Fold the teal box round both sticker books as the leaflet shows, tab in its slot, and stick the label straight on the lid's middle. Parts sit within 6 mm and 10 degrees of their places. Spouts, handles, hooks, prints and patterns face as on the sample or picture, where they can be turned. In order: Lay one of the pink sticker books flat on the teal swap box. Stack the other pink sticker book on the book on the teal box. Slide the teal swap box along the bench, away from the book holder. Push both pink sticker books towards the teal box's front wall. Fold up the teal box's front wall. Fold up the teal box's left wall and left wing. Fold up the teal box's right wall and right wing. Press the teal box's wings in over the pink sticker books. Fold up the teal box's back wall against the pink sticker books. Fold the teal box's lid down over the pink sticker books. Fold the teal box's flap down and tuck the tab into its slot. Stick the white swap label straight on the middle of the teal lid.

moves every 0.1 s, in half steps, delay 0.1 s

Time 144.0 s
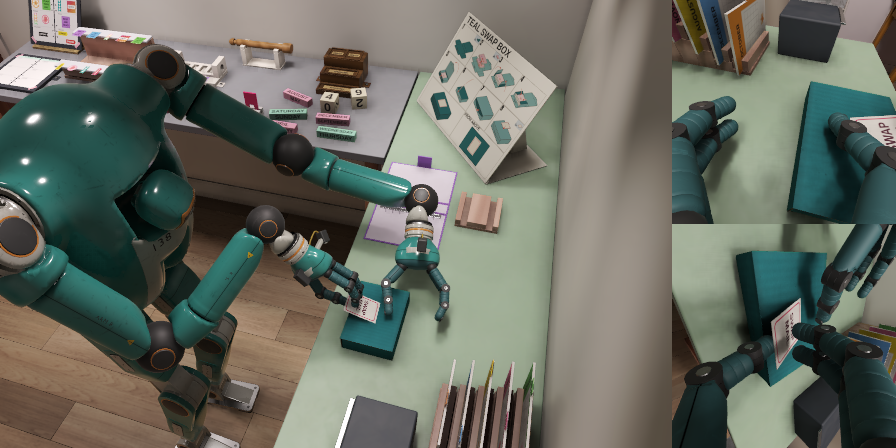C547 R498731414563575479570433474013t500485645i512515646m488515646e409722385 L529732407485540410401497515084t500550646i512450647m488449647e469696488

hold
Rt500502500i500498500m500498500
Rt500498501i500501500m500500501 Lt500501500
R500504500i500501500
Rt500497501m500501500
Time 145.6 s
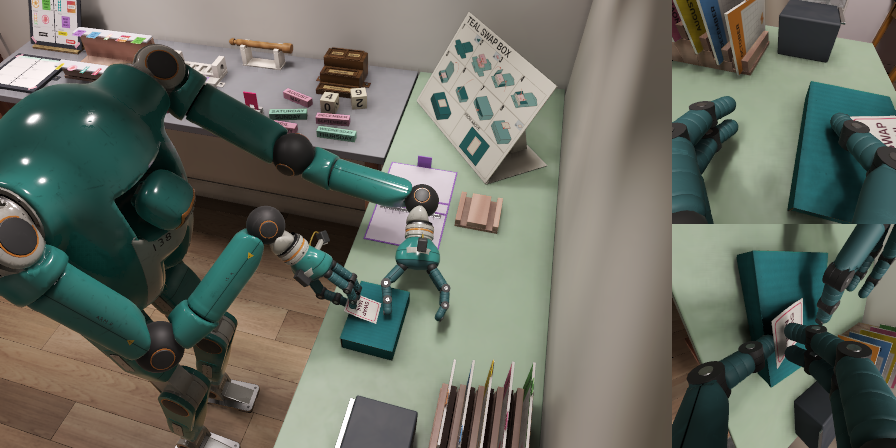C547 R498731414563575479570433474005t500485646i512508647m488507647e409722385 L529732407485540410401497515085t500552646i512450647m488449647e469696488

Rt500504498i500500499m500500499
Rt500505498i500499499m500499499
hold
Rt500502500
hold
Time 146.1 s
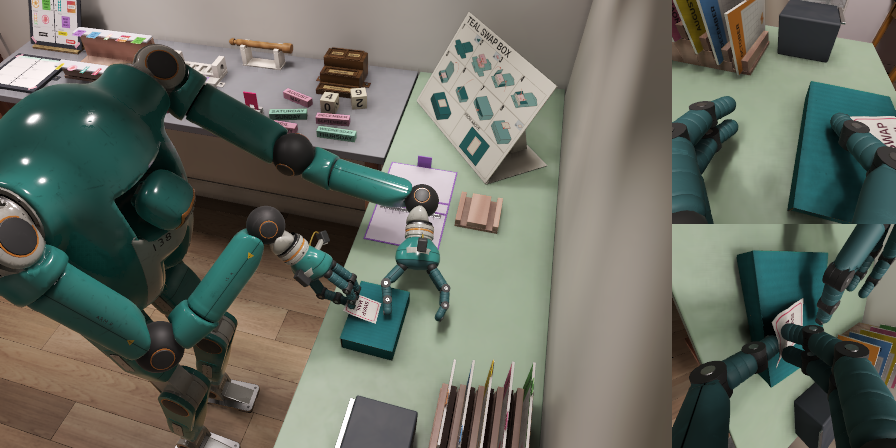C547 R498731414563575479570433474000t500489644i512505646m488505646e409722385 L529732407485540410401497515085t500552646i512450647m488449647e469696488

hold
hold
hold
hold
R510500497 L503500512
R521498492 L507500525
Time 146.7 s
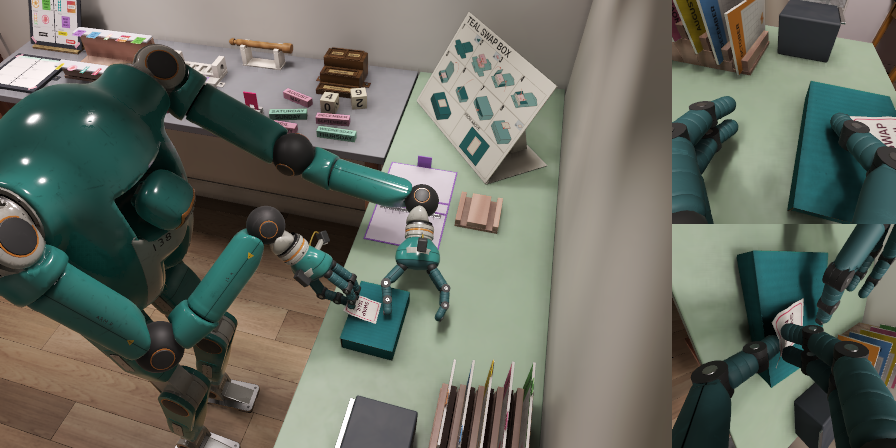C547 R498731414563575479570433474000t500489645i512505646m488505646e409722385 L529732407485540410401497515085t500552646i512450647m488449647e469696488

R527498491 L507500531
R525500491 L507500525500502500500
R521504492 L504500520
R517508492 L503498512
R512506495 L501502508
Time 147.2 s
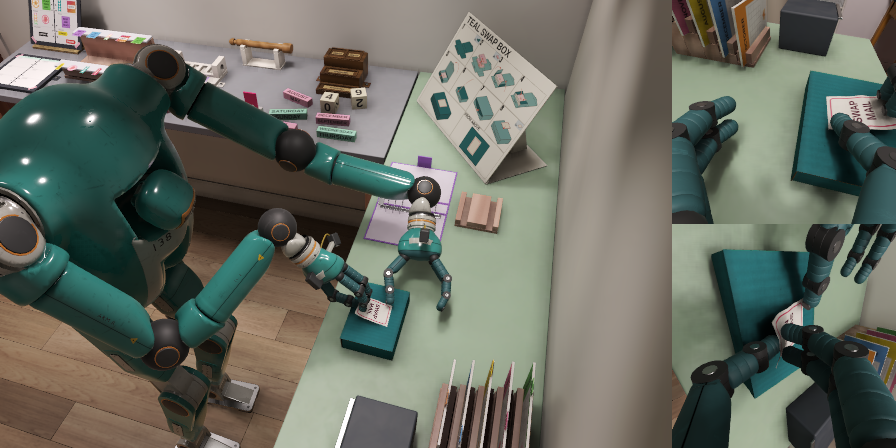C547 R504731411563575479570434474000t500489645i512505646m488505646e412720385 L531732414484541410401497516085t500552646i512450647m488449647e470696491

hold
R500500500
hold
L500500498
R498502502500502500500 L499502492496496502500
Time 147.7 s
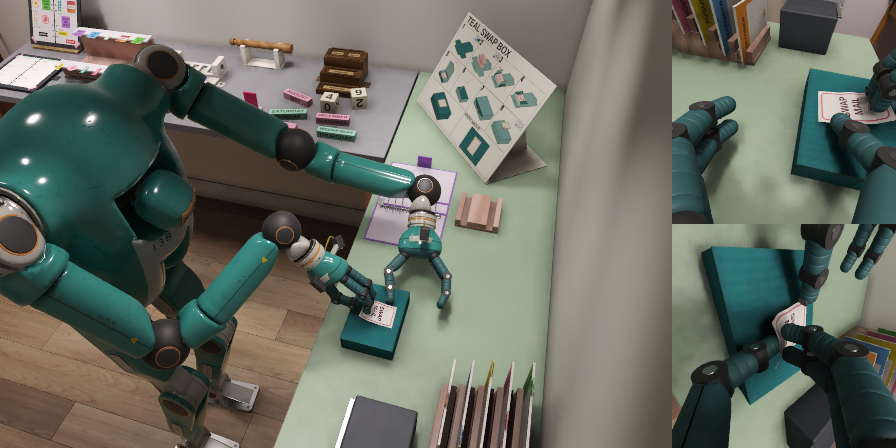C547 R505732411563575479570433474000t500489645i512505646m488505646e413720385 L531732415484541410401497516085t500552646i512450647m488449647e470696492

R496502502500506500500 L498504484492492505500
R496504504500506500500 L498506482493490507500
R496502504500506500500 L500504484492492505500
L501504492494494503500
hold
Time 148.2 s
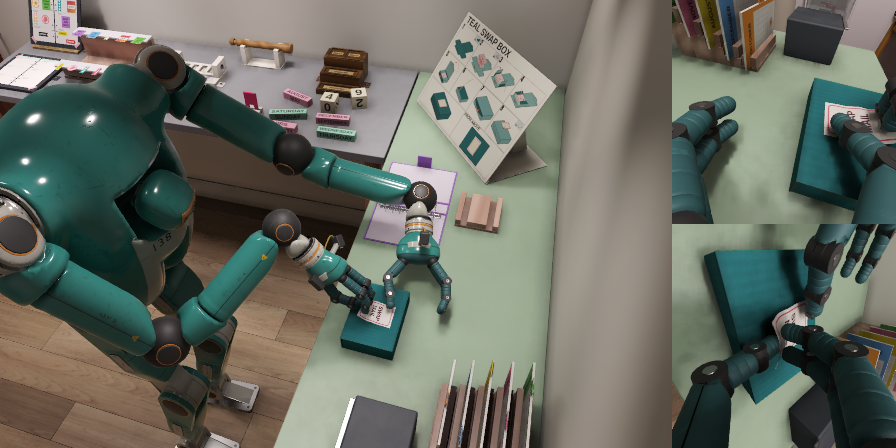C547 R504733411562575476569433471000t500489645i512505646m488505646e413720387 L531733411488535407401494511085t500552646i512450647m488449647e468698490

hold
hold
hold
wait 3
L498508500
L498518500500496500500
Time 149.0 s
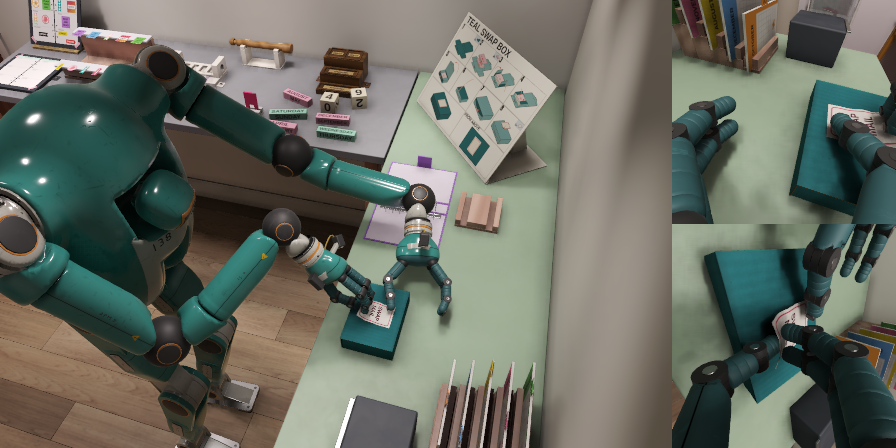C547 R504733411562575476569434470000t500489645i512505646m488505646e413720387 L531733411489534407401493509085t500552646i512450647m488449647e468699490

L500522500
L500518498500496500500
Rt500502499 L500508498502500500500
L497498494
R502498500 L496494482502504498500t500499500
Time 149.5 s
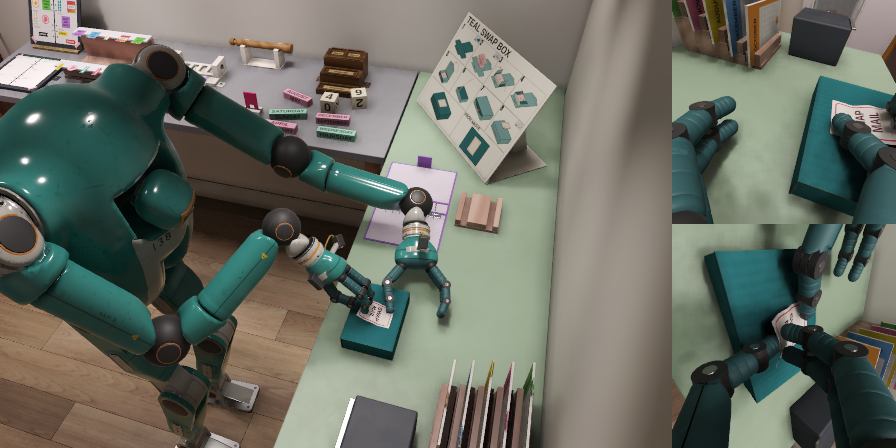C547 R504733411562575476569434470000t500489645i512505646m488505646e413720387 L531735411490533406401492507086t500553646i512450647m488449647e467699490

L493494475
L491496473500500498500
L492506479
L495512486500496500500
L498514496
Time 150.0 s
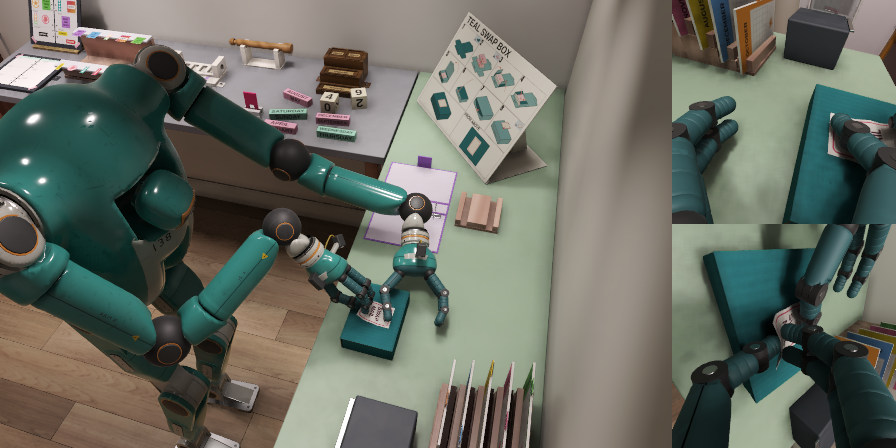C547 R504732411562575476569433470000t500490644i512505646m488505646e413720387 L529735405489534407401493509085t500552646i512450647m488449647e467699487

L498508500
L498500500502504498500
L493494509502508498500
L492494517500510498500t500501500
L492500519500508498500
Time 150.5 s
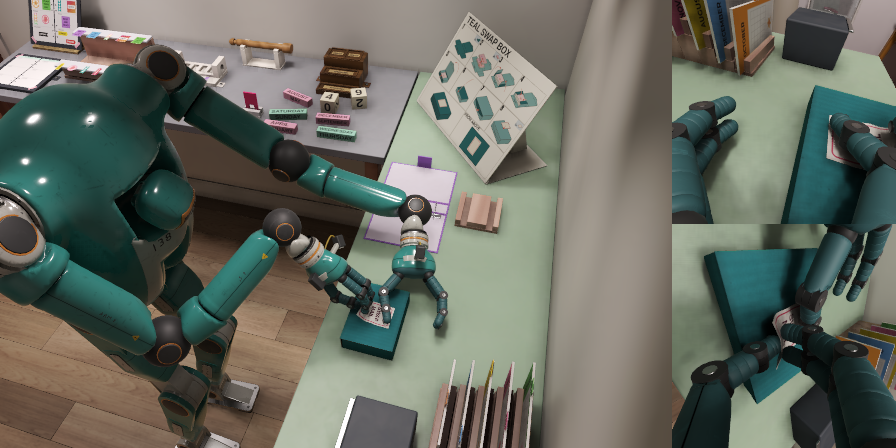C547 R504733411562575476569434470000t500490644i512505646m488505646e413720387 L528735405488534407401493510085t500551646i512450647m488449647e467700487

L495506513
L497516506500500500500
L498518504500496500500
L498520502
hold
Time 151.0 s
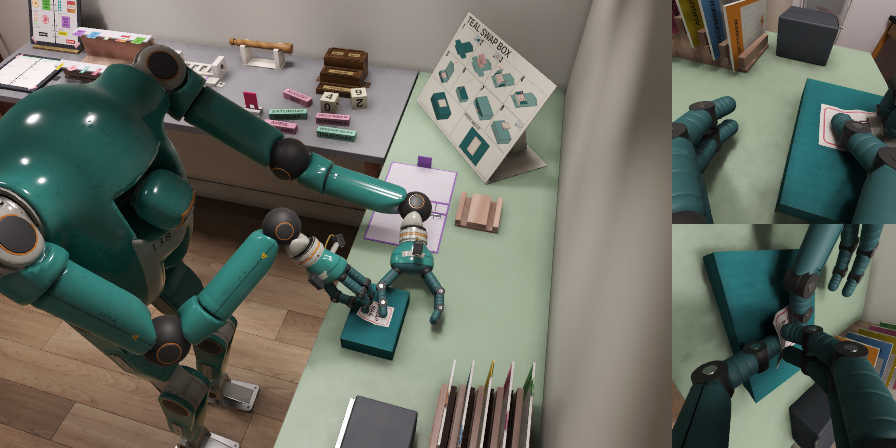C547 R504732411562575476569433470000t500490644i512505646m488505646e413720387 L527735408486533407401493512086t500552645i512450647m488449647e466700489

hold
hold
R504496498t500501500
R506494497m500499500 L496516502504500496500
R506494495t500499500i500501500m500501500
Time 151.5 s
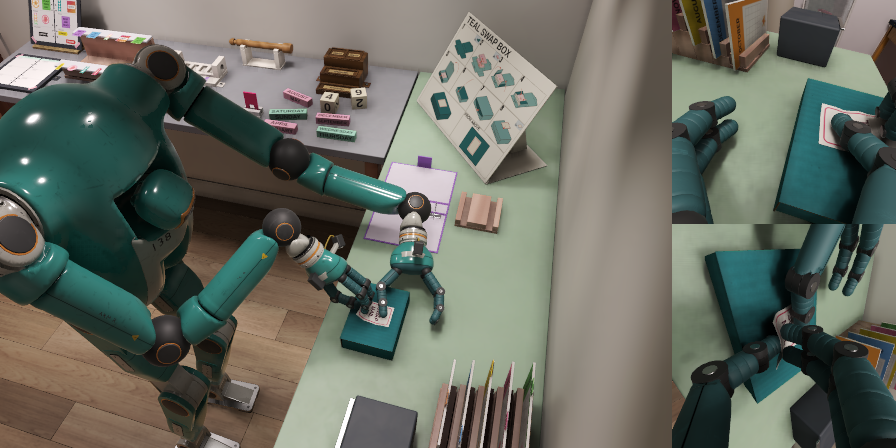C547 R504732411562575476569434470000t500490644i512505646m488505646e413720387 L527735408486532406401491511086t500552645i512450647m488449647e467700488

R506494495
R506494495t500498500i500502500m500502500
R506496497t500499500i500501500m500501500
R506496497t500495500i500506500m500506500
R506494497t500490501i500510501m500511501
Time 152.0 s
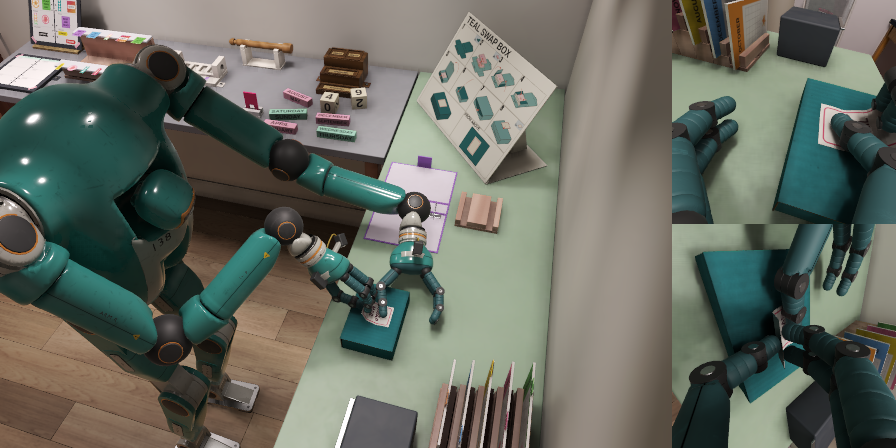C547 R506731411562575476569434470001t500488644i512506645m488506646e414719387 L527735408487533406401491511085t500552645i512450647m488449647e466701489

R504496498t500488501i500510501
Rt500490501
Rt500494500m500503500
Ri500502500
hold
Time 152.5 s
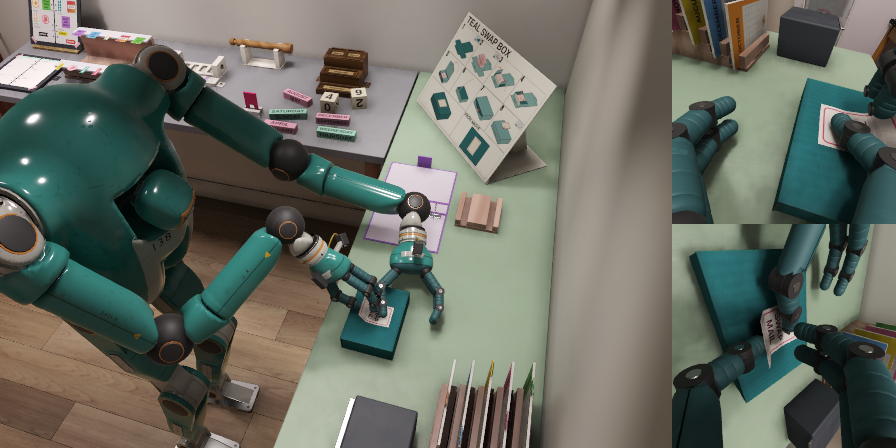C547 R506730410562575476569434470025t500475646i512517646m488517647e415719387 L527735408487533406401491511085t500552645i512450647m488449647e466701489

Rt500501500
hold
Rt500502500
Rt500502500
Rt500503500
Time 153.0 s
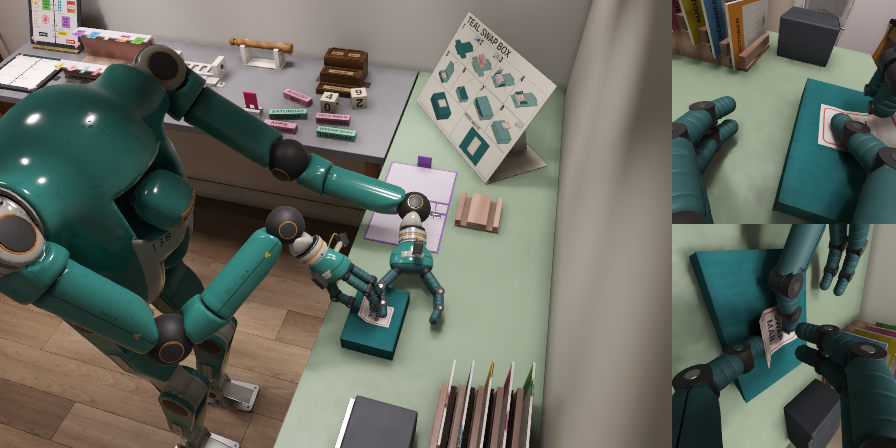C547 R506730410562575476569433470026t500475645i512518646m488518647e415719387 L527735408487533406401492511085t500552645i512450647m488449647e466701489

hold
R502502500503500506500t500502500
R502502500505500514500
R502502498508500521500t500501501
R502502498509500525500 L498518500
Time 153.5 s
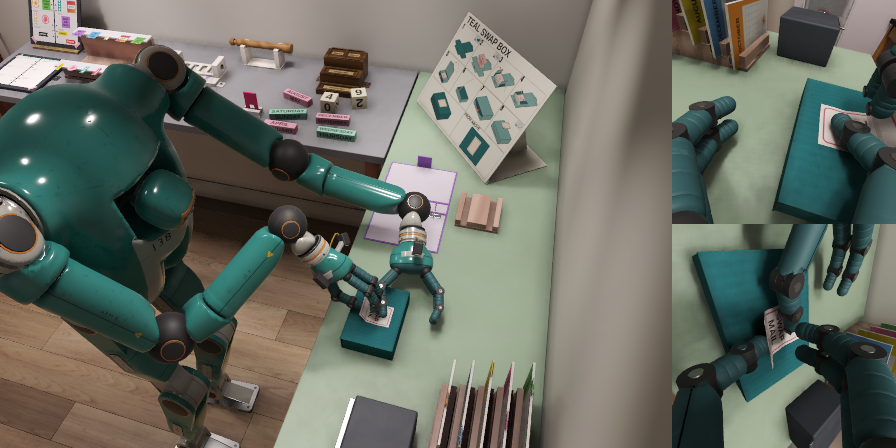C547 R506731410558578477571437469022t500478645i512518646m488518647e416718387 L527735408487533406401492511085t500552645i512450647m488449647e466701489

R502502498506500521500
R502502498506500519500
hold
hold
R500502500500500502500t500500499
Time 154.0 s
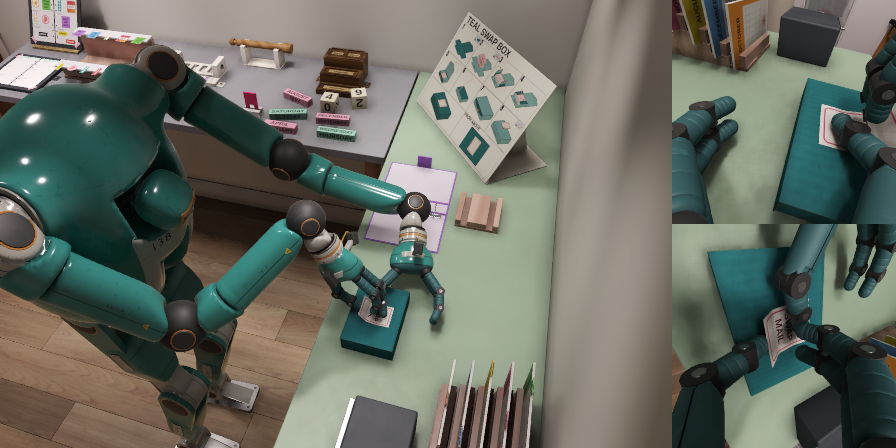C547 R506731411544588483581453466022t500479646i512518646m488518647e422713390 L527736408487533406401491511086t500552645i512450647m488449647e466700489

hold
hold
Lt500499501
hold
hold
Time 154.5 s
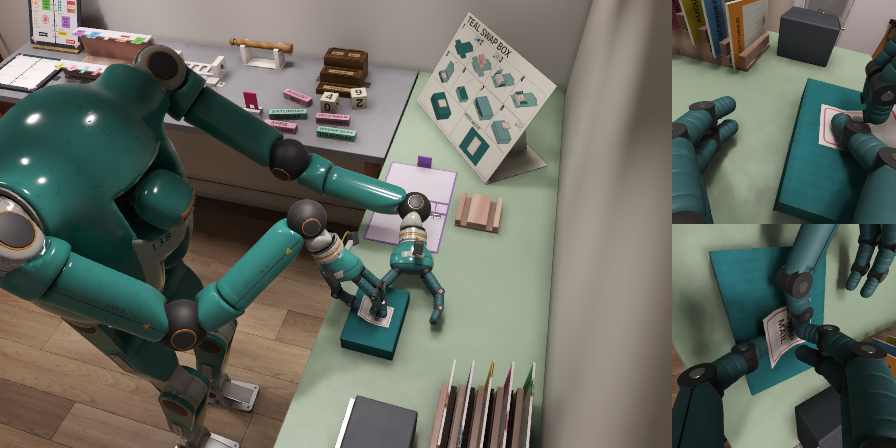C547 R506731411543589483582454466022t500479645i512518646m488518647e422713390 L527736408486533406401491511086t500552645i512450647m488449647e466700489

Lt500499500
Rt500499500
R498500500
R494502501
R492502503
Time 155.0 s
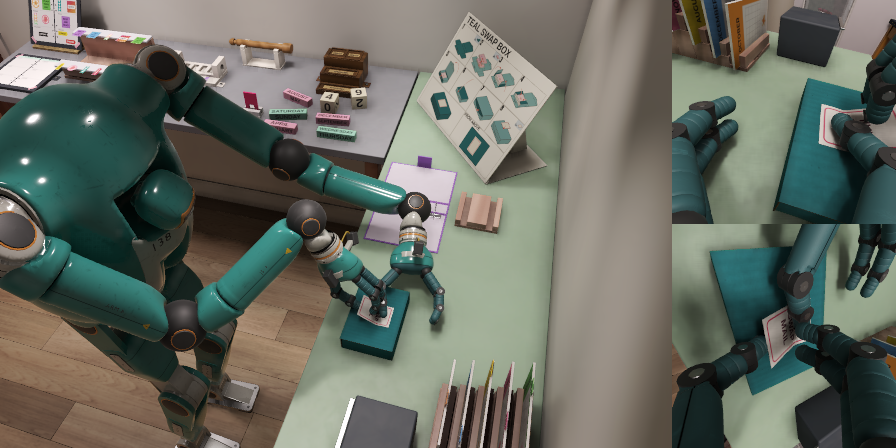C547 R506731411543589483582454466022t500479645i512518646m488518647e422713390 L527735408486533407401491511086t500552646i512450647m488449647e466700489

R492500503 Lt500498500
R492498503
R494498503
Rt500498501
Rt500501500
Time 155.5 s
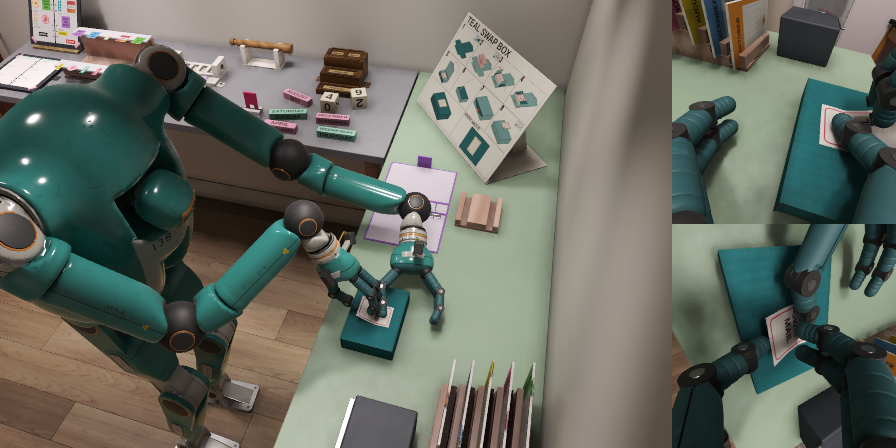C547 R504731411543589483582453466022t500479645i512518646m488518647e421714390 L527736408486533407401491511086t500552645i512450647m488449647e466700489

Rt500502500
R500500498
R490490497
R477480492t500501500 Lt500498501
R468472485
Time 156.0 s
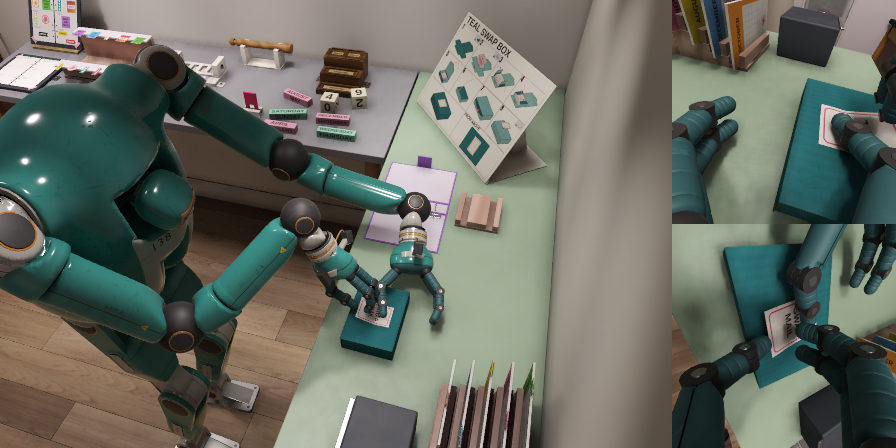C547 R502730411543589483582454466021t500480645i512518646m488518647e420714390 L527735408486533407401491511086t500552645i512450647m488449647e466700489

R465468475t500498500i500502500m500503500e492506477
R468466461e493504469 L498514500
R473470450t500497500i500503500m500504500e494502460 L498512500t500498500
R477478448t500497500i500504500m500503500e502488425 L498508500502502496500
R481482452t500497500m500503500e509468395 L498506500t500498500
